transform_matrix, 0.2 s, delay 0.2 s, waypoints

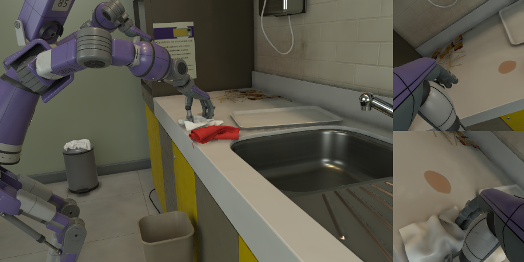R 593 -344 894, 0 0 -100, 97 24 0, 52, tips 14 13 124, 21 80 125, 4 80 125, -12 81 122. L 496 -80 1113, 0 0 -100, -100 0 0, 96, tips 15 12 123, 21 -106 124, 4 -106 125, -13 -107 122. Camera 47 -1447 1192, 42 87 -27, 89 -45 -6
right matrix: -0.240 0.971 0.003 0.593 0.971 0.240 0.003 -0.344 0.003 0.004 -1.000 0.894; gripper: 0.052; thumb: 0.014 0.013 0.124; index: 0.021 0.080 0.125; middle: 0.004 0.080 0.125; ring: -0.012 0.081 0.122
left matrix: 0.001 -1.000 0.001 0.496 -1.000 -0.001 -0.001 -0.080 0.001 -0.001 -1.000 1.113; gripper: 0.096; thumb: 0.015 0.012 0.123; index: 0.021 -0.106 0.124; middle: 0.004 -0.106 0.125; ring: -0.013 -0.107 0.122

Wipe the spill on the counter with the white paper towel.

right matrix: -0.237 0.971 0.002 0.605 0.971 0.237 0.002 -0.328 0.002 0.003 -1.000 0.893; gripper: 0.051; thumb: 0.016 0.014 0.125; index: 0.021 0.081 0.125; middle: 0.004 0.081 0.125
left matrix: 0.001 -1.000 0.000 0.497 -1.000 -0.001 0.000 -0.081 0.000 0.000 -1.000 1.112
